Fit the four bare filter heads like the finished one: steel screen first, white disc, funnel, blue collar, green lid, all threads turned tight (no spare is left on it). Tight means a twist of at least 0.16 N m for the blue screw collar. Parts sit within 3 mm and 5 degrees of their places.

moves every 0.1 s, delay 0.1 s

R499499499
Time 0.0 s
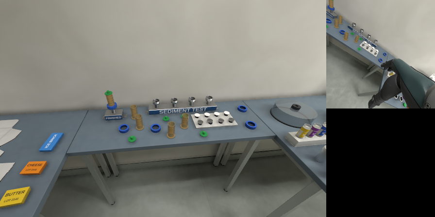C537 R601555294500600499497501600096t515488623i521606624m504606625r487607622l472604602e622567220 E498537

R499498499
R499494500e500495498
R499487500e500489499
R498481500e500484501
R498476499e500481502
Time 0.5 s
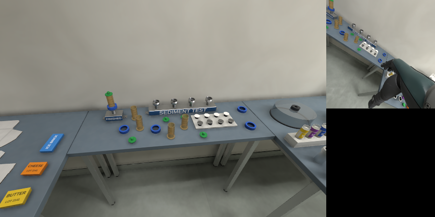C537 R601553294500600499497501600096t515488623i521606624m504606625r487607622l472604602e622566221 E498537

R499475499e500478500
R499478499e499479498
R499478500e500479498
R499479500e500481499
R499481499e499482499
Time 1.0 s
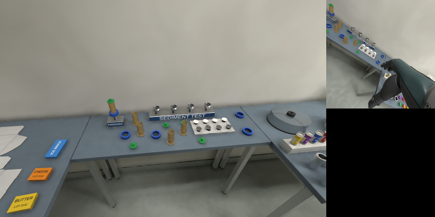C537 R601552295500600499497501600096t515488623i521606624m504606625r487607622l472604602e622566222 E498537

R498480499e499482498
R498478499e499479497
R499476500e500478498
R499478499e500480498
R499481499e499482498
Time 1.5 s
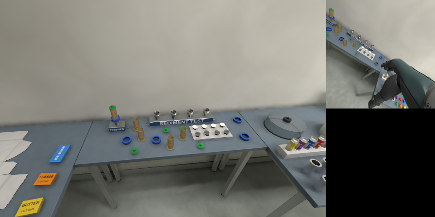C537 R601552294500600499497501600096t515488623i521606624m504606625r487607622l472604602e622566221 E498537

R499480499e499481498
R498478500e499479498
R498477500e500478498
R499480499e499481497
R499481499e499482498
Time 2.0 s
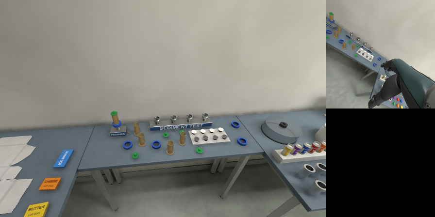C537 R601553294500600499497501600096t515488623i521606624m504606625r487607622l472604602e622566221 E498537

R499482499e499482496
R498485500e499484495
R498492500e499490497
hold
R499499499
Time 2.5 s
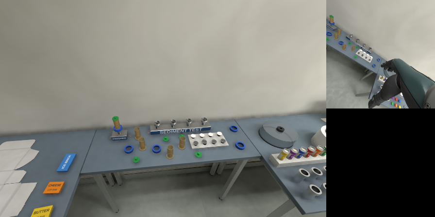C537 R601555295500600499497501600096t515488623i521606624m504606625r487607622l472604602e622567220 E498537

hold
hold
hold
B502498503
B507493513
B514486528
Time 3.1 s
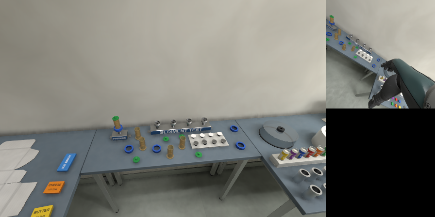C537 R601554295500600499497500600096t515488623i521606624m504606625r487607622l472604602e622567221 E498537

B522479543
B530474555
B536469564
B539466571
B541464575
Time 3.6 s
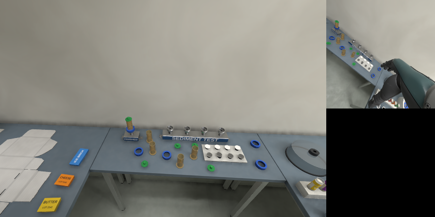C537 R601555295500600499497501600096t515488623i521606624m504606625r487607622l472604602e622567221 E498537

B541465576
B540466573
B537469568
B532472560
B526477549
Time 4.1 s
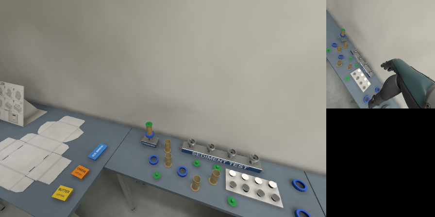C537 R600555294500600499497501600096t515488623i521606624m504606625r487607622l472604602e621567220 E498537

B519482536
B511489521
hold
hold
hold
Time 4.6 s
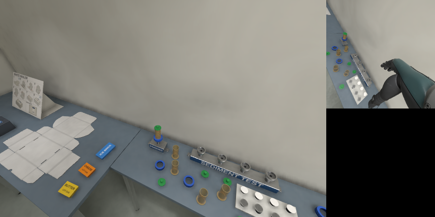C537 R600554294500600499497501600096t515488623i521606624m504606625r487607622l472604602e621567220 E498537

hold
hold
hold
R499500500
hold
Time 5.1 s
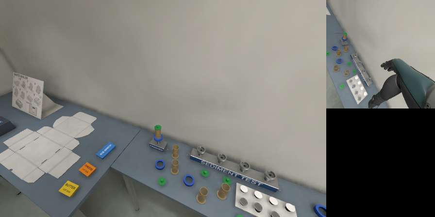C537 R601555294500600499497501600096t515488623i521606624m504606625r487607622l472604602e622567220 E498537

hold
E496502
E476513
E445531
E412550
E391562
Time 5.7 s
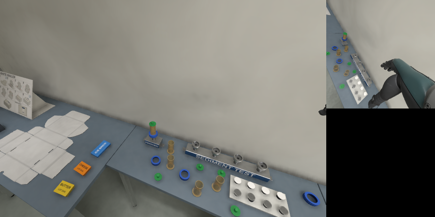C541 R591553307500600499484501599096t515488623i521606624m504606625r487607622l472604602e622566236 E491541

E388563
E406553
E440534
hold
hold
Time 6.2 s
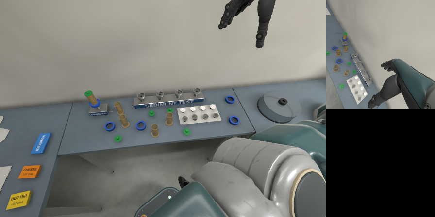C557 R544548345500600499440501580096t515488623i521606624m504606625r487607622l472604602e604560296 E463557

hold
hold
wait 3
R500501500500501500500
R503504501499504502500
R507510503498509504500
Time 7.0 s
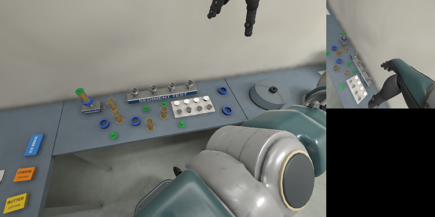C558 R542548347499600499440501580096t515488623i521606624m504606625r487607622l472604602e603560298 E462558

R510516506496514506500e506515485
R513522508495518507500e504520485
R516528510494521509500e504526481
R518535511494524512500e504530474
R518542510493528514500e502534470
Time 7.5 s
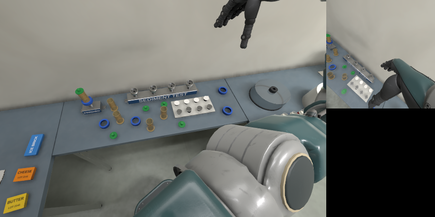C558 R549561352482598492470502595096t515488623i521606624m504606625r487607622l472604602e605571289 E462558

R517549509492530515500e499539468
R514555508491531516500e494543468
R509561506490531518500e489546467
R502567504490530518500e483548467
R494571502490526513500e478547472
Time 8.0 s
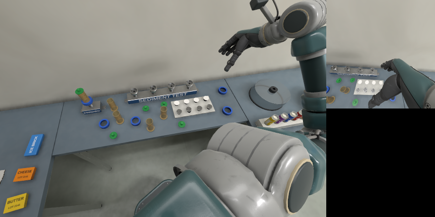C558 R554591356450586495522518596096t515488623i521606624m504606625r487607622l472604602e600594272 E462558

R485570501492518504500e475540481
R479564500495507494500e477532491
R476557499497499486500e479525499
R475550498499495482500e480521504
R473543497500493482500e481519505
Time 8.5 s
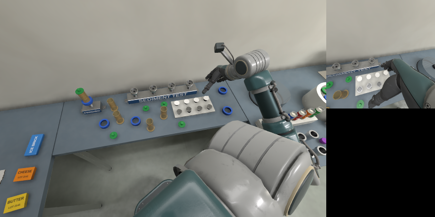C558 R545624356459591494537522590096t515488623i521606624m504606625r487607622l472604602e589610268 E462558

R472536496501491483500e481518505
R471530495502491485500e481517505
R471524494503491486500e482515504
R471518494504492487500e483513504
R473513495505492489500e484510504
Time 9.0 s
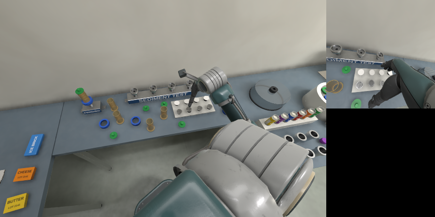C558 R531639354486599494526510596096t515488623i521606624m504606625r487607622l472604602e579619271 E462558

R476509496504493491500e486509503
R479506496504494493500e488508502
R483504496503495495500e491506502
R488502496502497496500e494504501
R492501497502498498500
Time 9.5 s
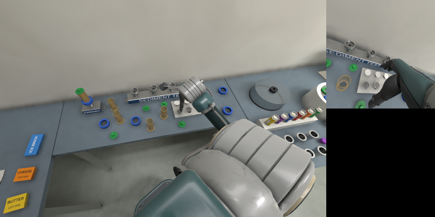C558 R522643352499600499517501599096t515488623i521606624m504606625r487607622l472604602e573622272 E462558

R496500499501499499500
R499500499
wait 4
R499499498
hold
hold
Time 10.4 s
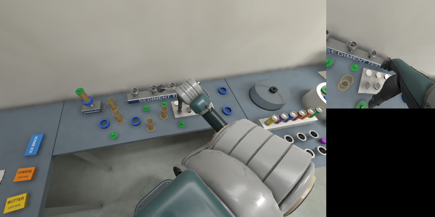C558 R521643352500600500516500599096t515488623i521606624m504606625r487607622l472604602e573623272 E462558

R500499499
Rm500497500
Ri498500500m500480498r500487501l500497502
Ri496500500m500453483r500460494l502476507
Ri495500500m502445459r502440468l506444494
Rm503462455r503450451l507440465
Ri498500500m502486468r503477455l504464454
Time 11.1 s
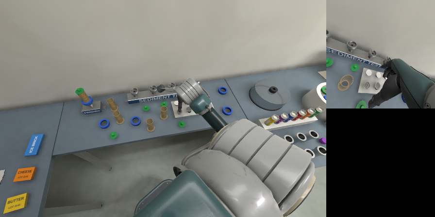C558 R521643352500600500516500599075t515488623i517605624m505550596r488551602l476559604e573623272 E462558

Rl501492468
Rl500501486
Rt500501500i500499500r500500497
R502497499500502500500t500506502i500493502l501500497
R505495500500506500500t500511501i500488501
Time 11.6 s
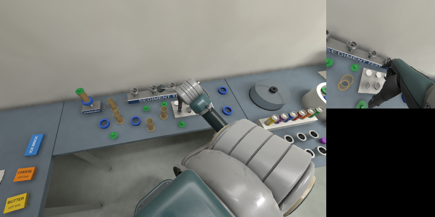C558 R521643352500600500517500599070t515489623i515604624m506544574r490540567l478539561e573623272 E462558

R508499501500509500500t500514500i500485497
R509506501500511500500t500511498i500488494
R510511501500512500500t500509493i500489487
R509513501500512500500t500511486i499496492
R509513502500511499500t500509485i499497492
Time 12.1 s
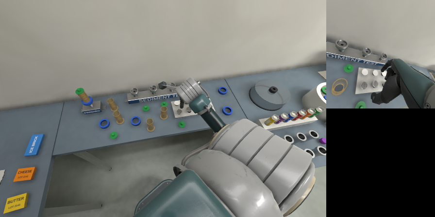C558 R526645353500600500534500594040t516507620i516582616m506544574r490540566l479539560e569625271 E462558

R508513502500510499500t500504491i501497494
R508513501500509500500t500502500i501496498
R508514501500509500500t499500500i500500499
R508514501500509500500t500501499i500500499
R507514501501508500500
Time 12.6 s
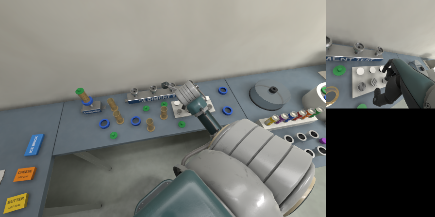C558 R531652354500600499550500586032t515515610i516579610m506544574r490540566l479539560e565627268 E462558

R506514501501507500500
R506514501500507500500t500500499
R506514501500507500500
R506515500500506500500e498501498
R505515500500504499500
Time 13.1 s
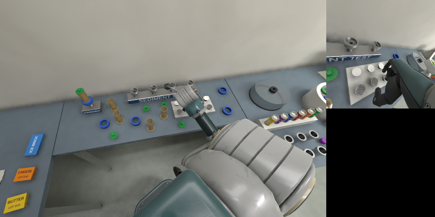C558 R534660355500600500561500579031t516515608i516579608m506544574r490540566l479539560e563629266 E462558

R504513500500502499500
R502509499
hold
hold
hold
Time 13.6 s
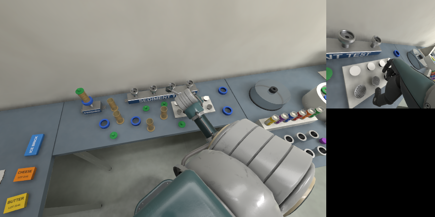C558 R536665355500600500563500577031t516515607i516579608m506544574r490540566l479539560e563629265 E462558

hold
R500503501
R500506501
R501508501
R501508500
R500508500
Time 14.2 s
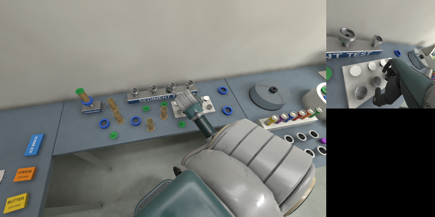C558 R536668356500600500563500577031t516515607i516579608m506544574r490540566l479539560e562629265 E462558

R499506499
R500504499
R500503499
hold
hold
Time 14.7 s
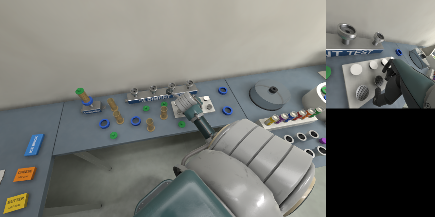C558 R536671356500600500563500578031t516515607i516579608m506544574r490540566l479539560e562629264 E462558

hold
R500502499t501504499i501495499
R500506499
R500506499
Rt500504500i500495500
Rt500504500i500495500
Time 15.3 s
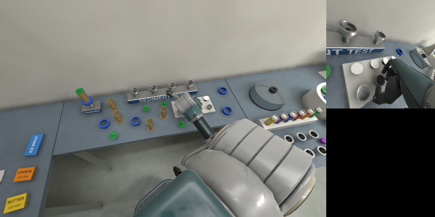C558 R536672356500600500563500578024t516520607i517573608m506544574r490540566l479539560e562630264 E462558

R499500499i500495500
Ri501495500
Rt501501500i501495500
Rt501503500i501495500
Rt500500499i500499500
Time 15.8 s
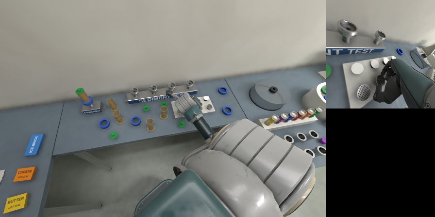C558 R536673356500600500563500578017t517523607i518566608m506544574r490540566l479539560e561630264 E462558

Rt500502499i500498499m500500499r500501499l500500499
R500499499t500503499i500497498m500500497r500500497l500500497
R500495499
R499488500t500504499i501495498m500500497r500500497l501500497
R494477501m500500497r500500497l501501497e502499508
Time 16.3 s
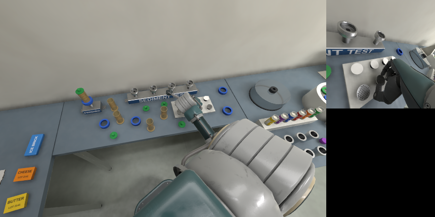C558 R536670356500600500563500578016t517525607i517566608m506544571r490540563l479539557e562630264 E462558

R486468503501498500500t499502499i500496499m500500497r500500497e499499515
R473466506500495500500t499501499m500500497r500501498l500501498e492500522
R462469510500492500500i501496499e484502528
R454474512500491500500i501496498e479502530
R451479512500490500500r499501500l500500501e476501530
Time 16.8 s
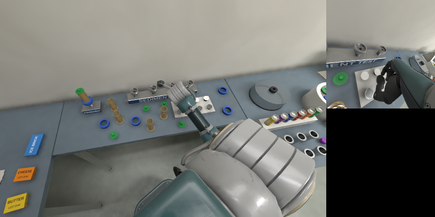C558 R521655361500600500555500583016t517525607i517567608m506544567r491541560l479540554e556630276 E462558

R450483513500489500500e474500530
R450486513500489500500e472499528
R449488513500490501500e470498526
R449490513500489501500
R448492513500489501500
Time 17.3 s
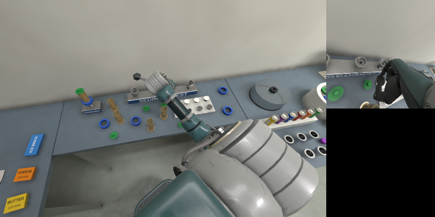C558 R495648368500600500538500592016t517524607i518566608m506544567r490541561l479540555e541629290 E462558

R448493513501489500500
R448495512501490500500
R449496512500490501500m500500501
R452499512500491501500t499502499i500495498m500501500r500500499l500500499
R457501511501493501500m500500499
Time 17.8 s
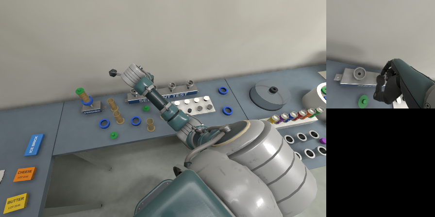C558 R468646376500600500521500598016t517524607i517566608m506544568r490541560l478540555e523625300 E462558

R468503507501495500500t499503499i501494498m500500498r500501498l500501498
R479504504t499503498i501495498m500500498
R490503501t499502498
R497501499500500501500t499501498i501496498l501500500
Rt499501499m500500501r500500501l501499501
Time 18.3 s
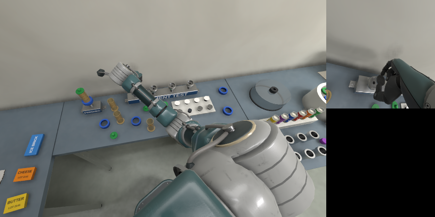C558 R458648378500600500517500599016t517525607i517567608m506544565r490542558l478541553e516623302 E462558

Rm500500502
Rl500499501
hold
hold
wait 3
R501505499
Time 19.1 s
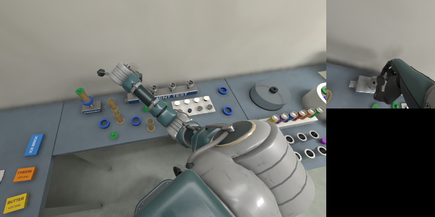C558 R459648378500600500517500599016t516525607i518566608m506544567r490542560l478540554e516623302 E462558

R501510499
R501513499
R500514499e503501500
R500513499
R500509499
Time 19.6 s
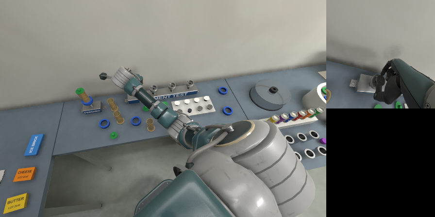C558 R459655379500600500517500599016t516524607i518566608m506544567r490542560l478540554e518624301 E462558

R499505499
R499503499
R500501499
hold
hold
R500499498i500497499r500500501
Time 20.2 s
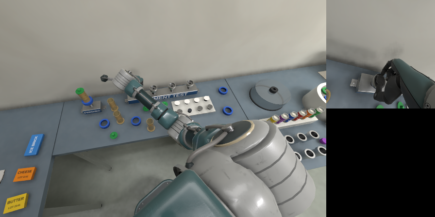C558 R459657379500600500517500599016t516524607i518566608m506544567r490542560l478540554e518624301 E462558

R500499498500501500500t500501500i500499500r500500501
Rt500499500i500501500r500500499
Rt500498500i500501500r500500499
Rt500497500i500502500
R500498499t499494500i499508500m500499503r500500502l500500502
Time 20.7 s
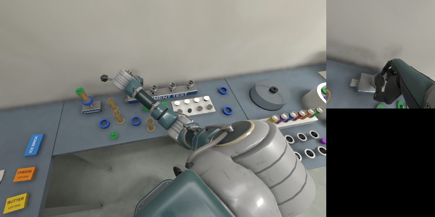C558 R459657379500600500518500598018t516523607i517568608m506544567r490542559l478540554e518624301 E462558

R500494499t499491502i499511500m500499505r500499505l501499503
R502487498t500494501i499509500m500500505
R511479494500501500500t500497500m500500504r500499503l501499502
R523474490500502500500r500500502l500500502
R537478485500503500500r500500502
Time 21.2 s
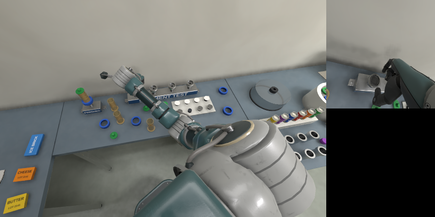C558 R464649377500600500519500598031t516515608i516579608m506543574r490541565l479539558e521624301 E462558

R546485480500503500500
R551493478500504499500l500500501
R552498478500504499500e543506482
R552503478500504499500e545505479
R552507478500504500500e544503474
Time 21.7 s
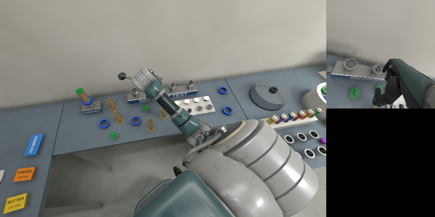C558 R489646366500600501525499597031t516515607i516579608m506543574r490541566l478539559e541629291 E462558

R551512478499504500500e542502470
R550515479500504499500e541499467
R548521480500504499500e539497465
R544526481500504500500e536495464
R537532484
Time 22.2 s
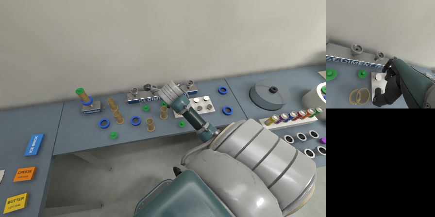C558 R514655356500600500532500595031t516515607i516579608m506543574r490541566l478539559e562628274 E462558

R528536488
R516533492500501499500
R507525496
R501513498
hold
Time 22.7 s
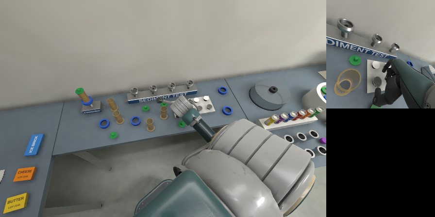C558 R523669352500600500533500594031t516515607i516579608m506543574r490541566l478539559e567627264 E462558

hold
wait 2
R500505499t500505499i500495499
R499510499
R499509498
R499504499t501504500i501495500
